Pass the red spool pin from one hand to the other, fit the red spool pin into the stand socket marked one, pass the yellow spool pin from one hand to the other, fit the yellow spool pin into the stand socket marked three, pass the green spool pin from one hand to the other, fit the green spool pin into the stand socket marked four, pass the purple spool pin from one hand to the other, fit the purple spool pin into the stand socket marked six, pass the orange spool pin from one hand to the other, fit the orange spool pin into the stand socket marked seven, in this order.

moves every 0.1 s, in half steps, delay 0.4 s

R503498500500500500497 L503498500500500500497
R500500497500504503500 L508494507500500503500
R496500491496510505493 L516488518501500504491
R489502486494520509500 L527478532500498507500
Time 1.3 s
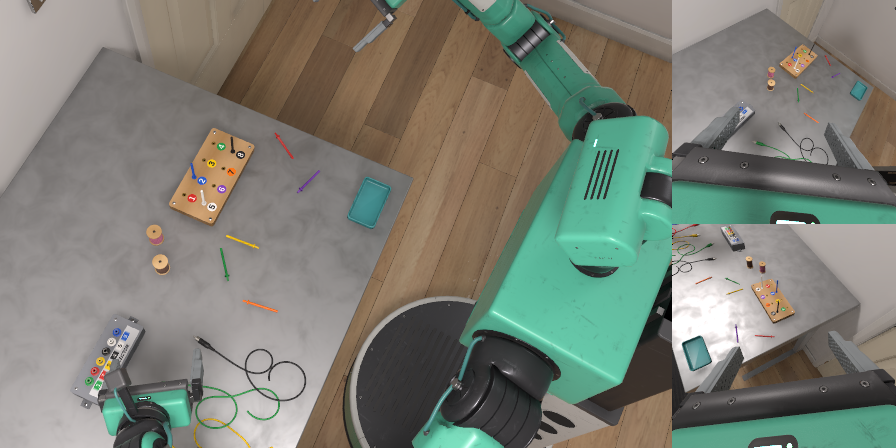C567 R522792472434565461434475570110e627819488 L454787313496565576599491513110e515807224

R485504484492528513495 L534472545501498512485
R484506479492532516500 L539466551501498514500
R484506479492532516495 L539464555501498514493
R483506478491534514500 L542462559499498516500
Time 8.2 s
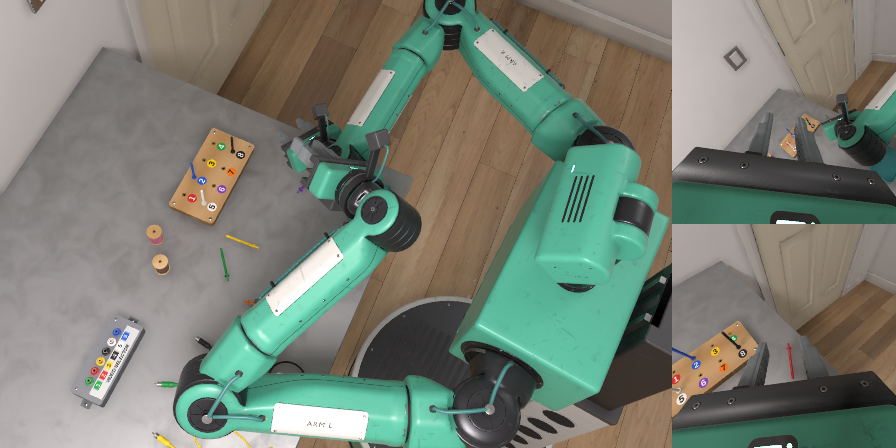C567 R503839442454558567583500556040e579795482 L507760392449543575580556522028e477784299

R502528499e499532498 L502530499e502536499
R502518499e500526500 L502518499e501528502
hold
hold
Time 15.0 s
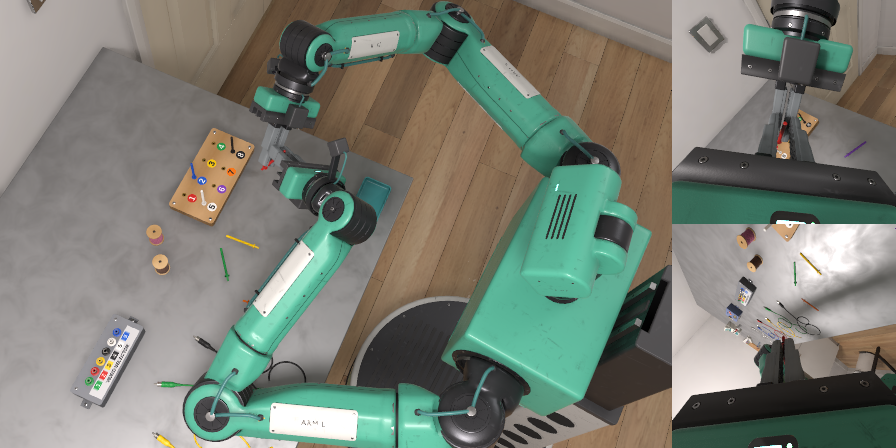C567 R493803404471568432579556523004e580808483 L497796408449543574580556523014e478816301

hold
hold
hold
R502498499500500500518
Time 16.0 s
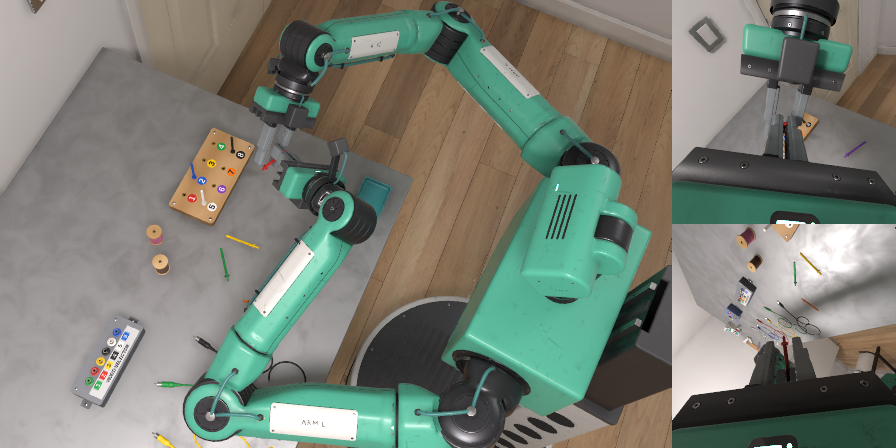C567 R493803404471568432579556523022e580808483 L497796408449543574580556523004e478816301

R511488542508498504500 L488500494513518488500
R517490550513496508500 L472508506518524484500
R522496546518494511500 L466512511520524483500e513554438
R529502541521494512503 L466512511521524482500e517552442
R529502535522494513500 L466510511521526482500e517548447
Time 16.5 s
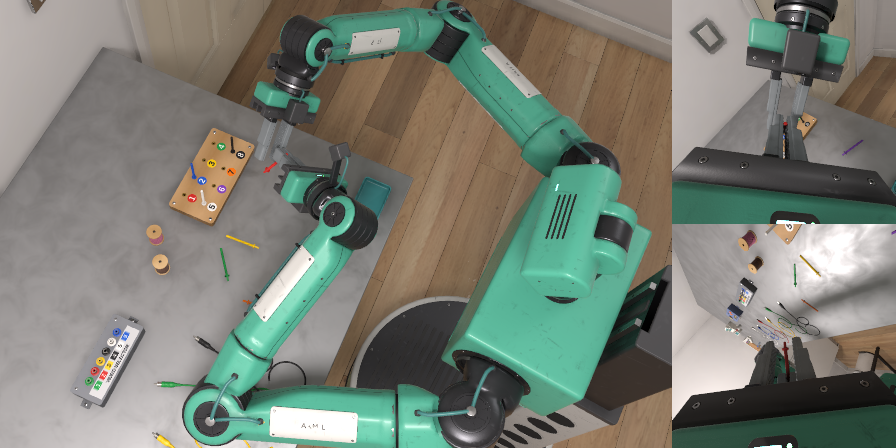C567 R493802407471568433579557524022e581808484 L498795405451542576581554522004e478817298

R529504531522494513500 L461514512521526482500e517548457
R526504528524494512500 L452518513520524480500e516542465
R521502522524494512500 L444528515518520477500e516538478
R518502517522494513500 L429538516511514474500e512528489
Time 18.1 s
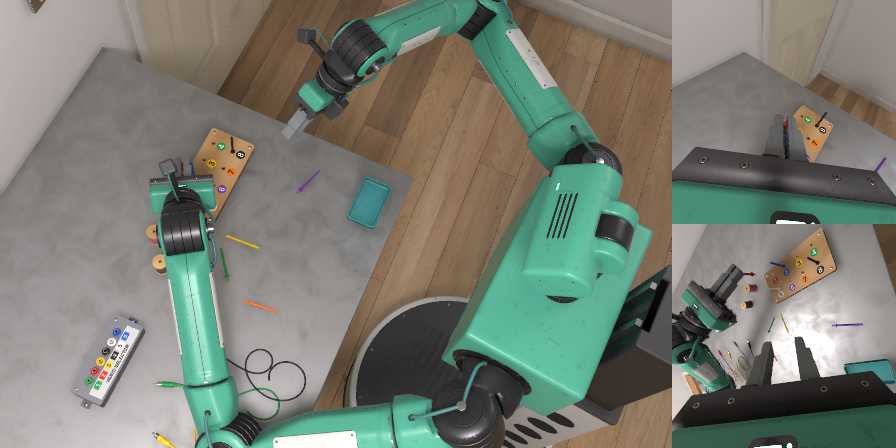C567 R504804420452584474551551569028e592797491 L451828415487552585599501515004e482834286

hold
hold
R502498499501500502500
hold
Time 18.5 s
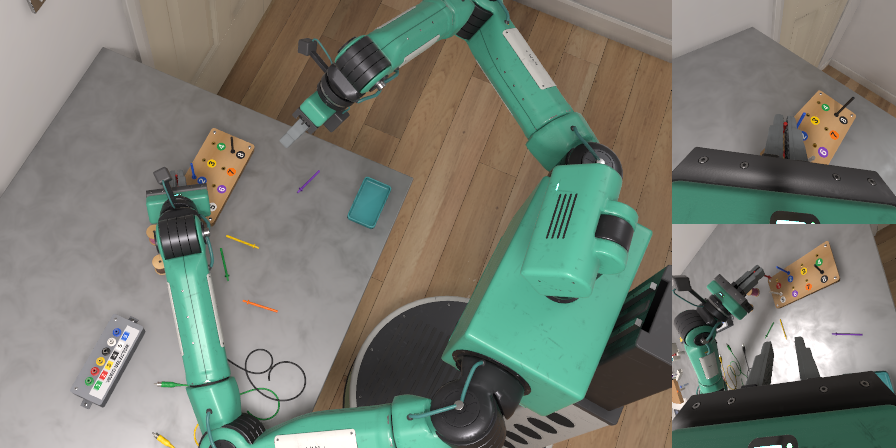C567 R503804417448583481547547575028e590795489 L448842415484556582598500519004e484839286

hold
hold
L506504501
L510510503
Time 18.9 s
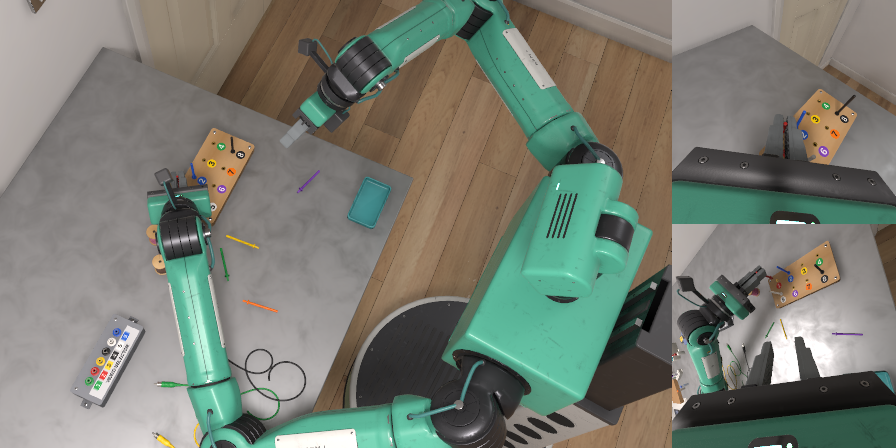C567 R503804417448583481547547575028e590796490 L449842415484556582598500519004e484839286

L508516504
L504516502
L503512500
L503506498
L503504498
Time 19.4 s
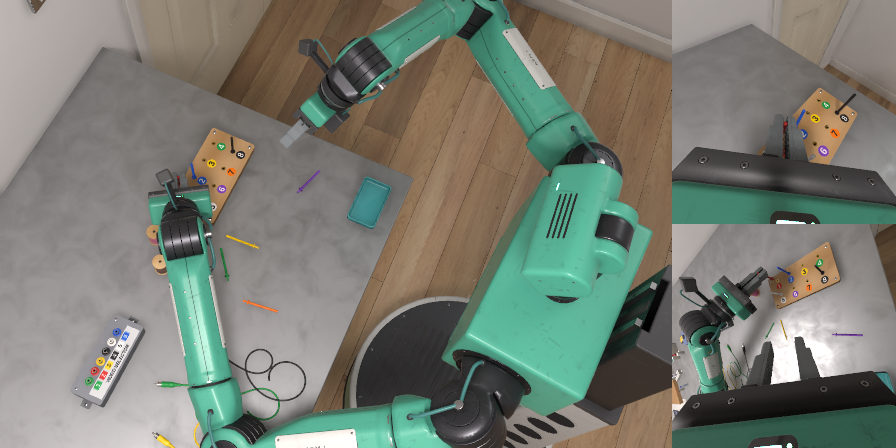C567 R503804417447583481546547575028e590795489 L449844416484556582598500519004e484840286

L502504499
L502506499
L500506500
L500506500
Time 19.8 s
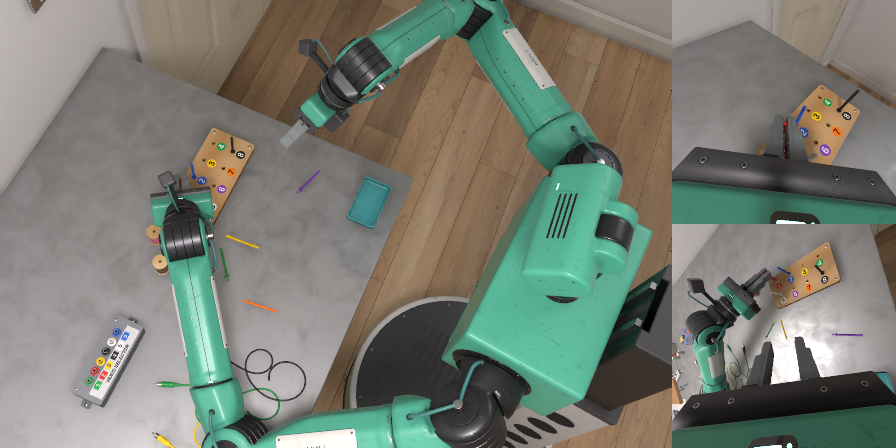C567 R503804417448583481546547575028e590795489 L449846416484555582598500519004e485841286

hold
L500502500500500500500
hold
hold
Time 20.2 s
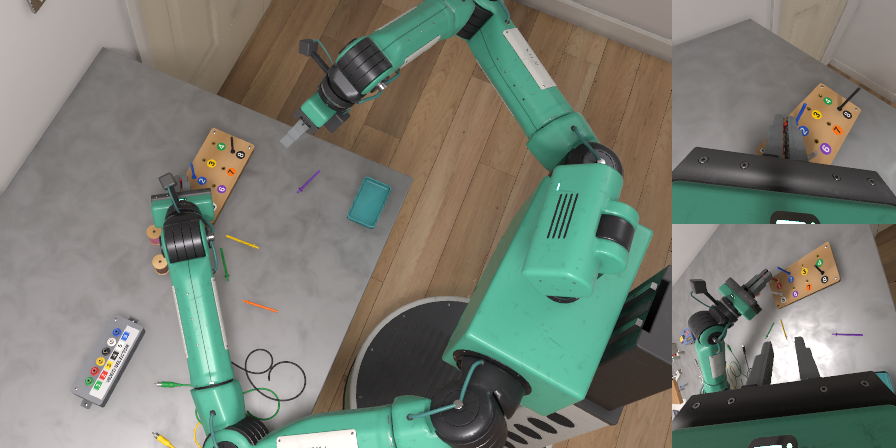C567 R503804417447583481546547575028e590795489 L450847416484555582598500519004e485842286

L501508502
L501516502
L501516502
hold
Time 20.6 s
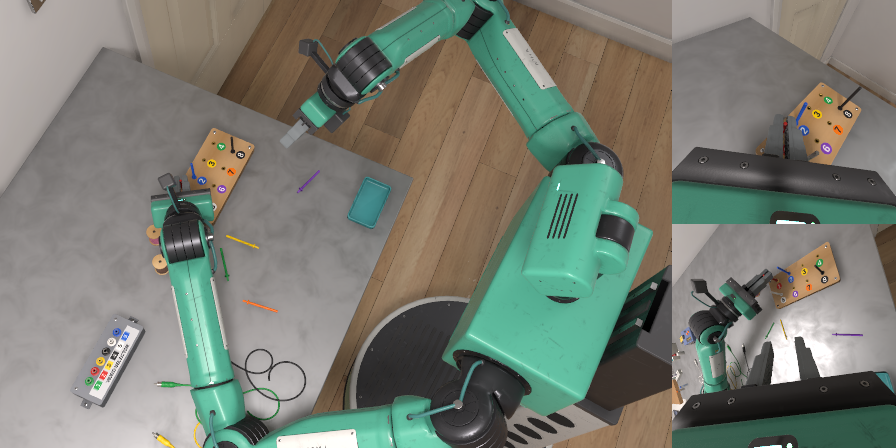C567 R503804417447583481546547575028e590796489 L450848416485556582598500518004e485842286

hold
hold
L502498499500500500500
hold
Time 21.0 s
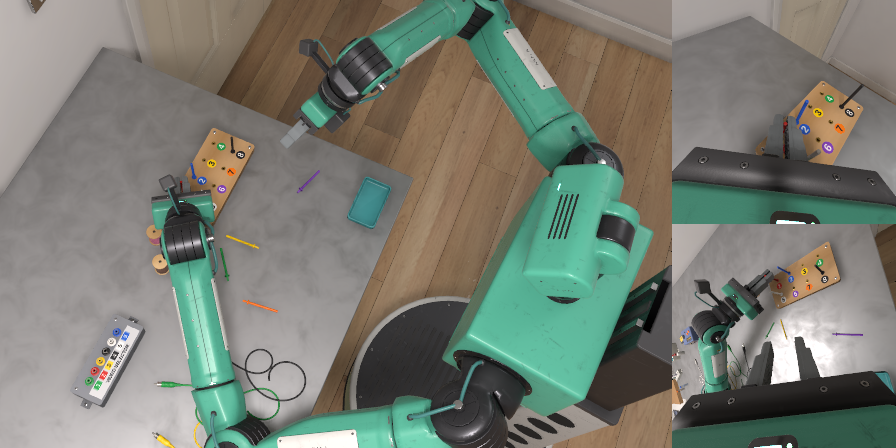C567 R503804417447583481546547575028e590795489 L450849416485555582598500519004e486843286

hold
hold
hold
hold
hold
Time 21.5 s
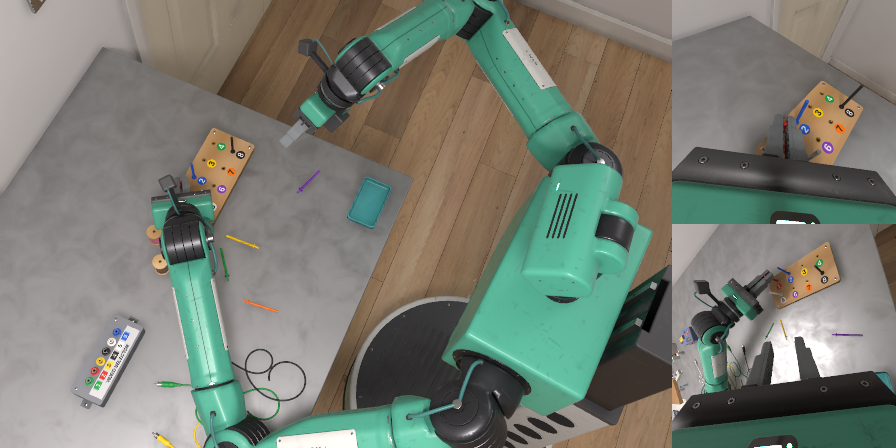C567 R503804417448583481547547575028e590796489 L450849416485555582598500518004e485843285

hold
L502498499500500500510
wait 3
R502498499499500498500 L503494498
R496500498496498498500 L502482493
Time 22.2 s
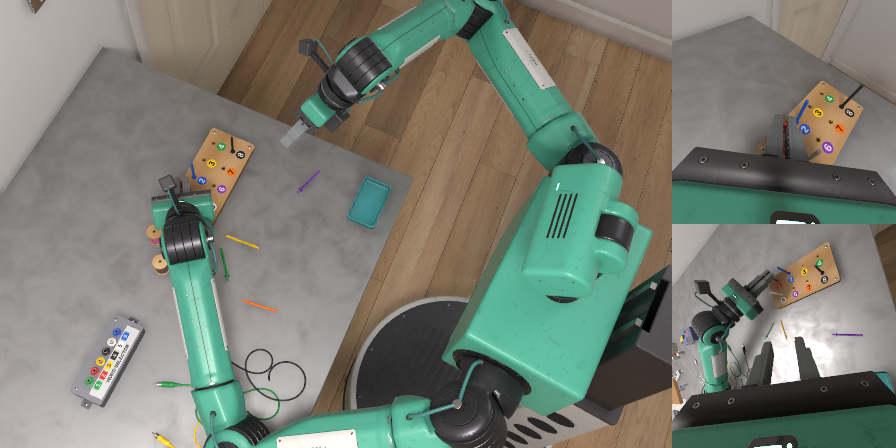C567 R503804417447583481546547575028e590795490 L450849416485555582598500518014e485843285

R488504494493498498500 L506462488498498501503
R480506493488496497500 L515434476498492501500
R474508492484494495500 L524414469500484500505
R470510490480494493500 L535410466499474498500
R467510490478494491500 L543414467497466500504
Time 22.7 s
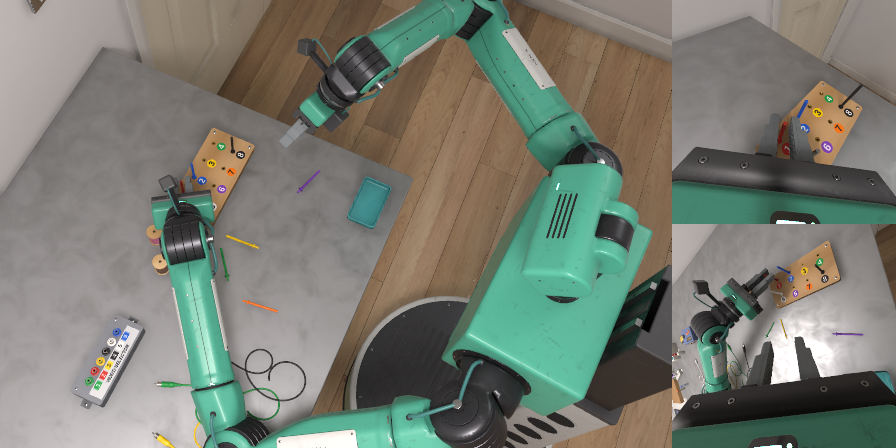C567 R502804417448583480547547575028e590796489 L450848415485555582598500519014e485842285

R467508490478492491500 L546422468497462500500
R467508490478492494500 L546432468499460498504
R466510488478492494500 L546450468499460498500
R467510490480494493500 L547472469499462498503
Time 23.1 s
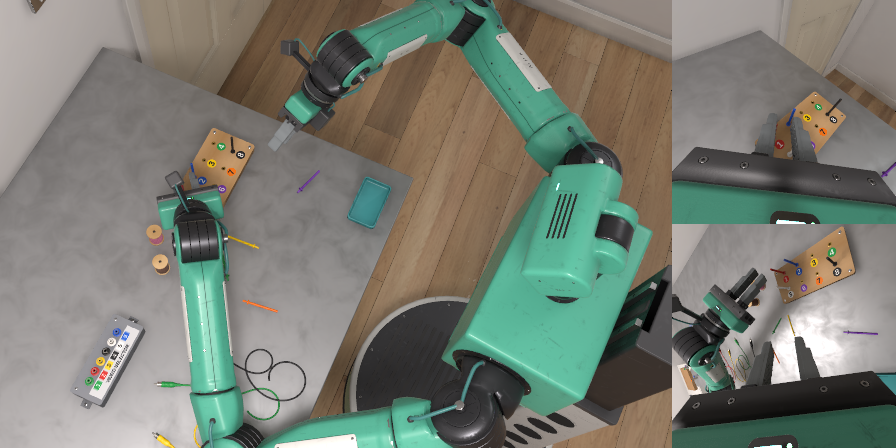C567 R497806415453582469546554571028e587800488 L454832410476556579596500529019e483836282

R466508491480494493500 L549494468497462500500
R467506490478494494500 L547518467497462500504
R466508488477492492500 L547542467497462500500
R466508488477492492500 L549564465499460498503e508528524
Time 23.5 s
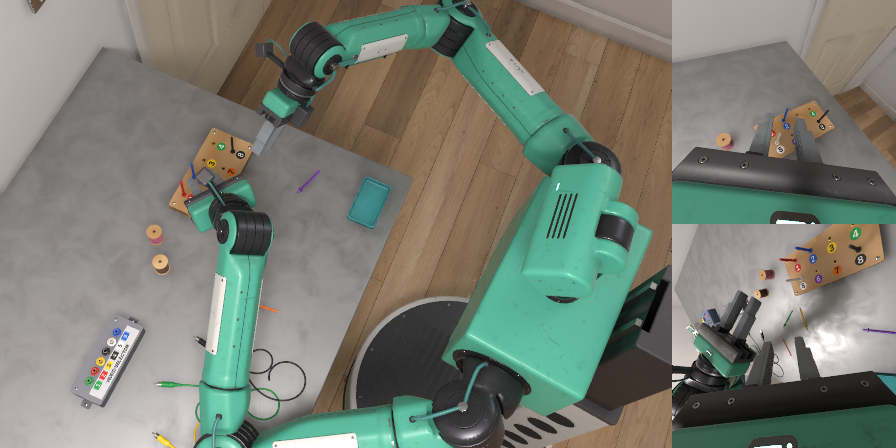C567 R489808413460579453545562564028e582805485 L463818403455557569584499555027e481830284

R467506490480492493500 L547580467498460497500e501510514
R467508490480494493500 L547590467496462498503e495486514
R468506491480494493500 L541596469497464500500e491474512
R471506492481494494500 L532594473497470500500e492474513
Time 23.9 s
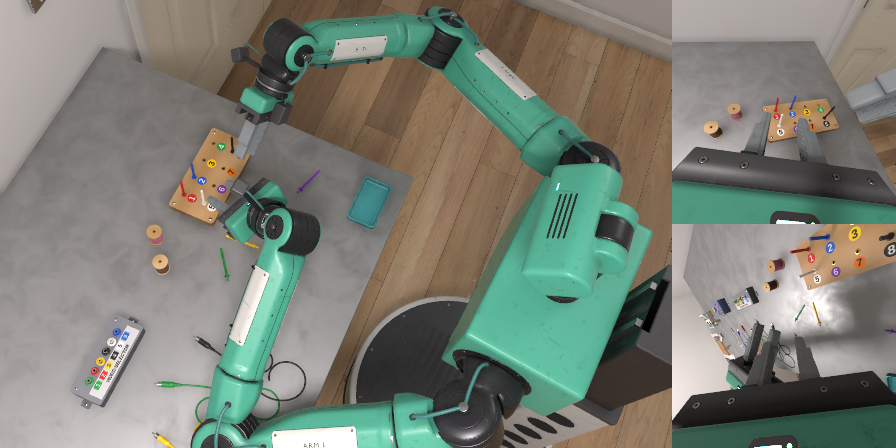C567 R482810411467572439546569556028e576810480 L473821396439558554566499575034e481831288

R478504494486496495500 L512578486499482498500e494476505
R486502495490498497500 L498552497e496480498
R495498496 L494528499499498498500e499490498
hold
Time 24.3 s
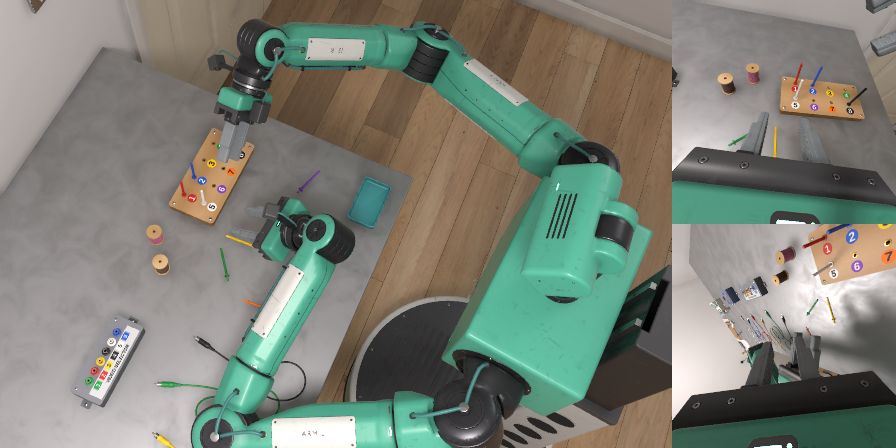C567 R474812409474564427548574548028e570815474 L482839390427559535543500590040e481830291

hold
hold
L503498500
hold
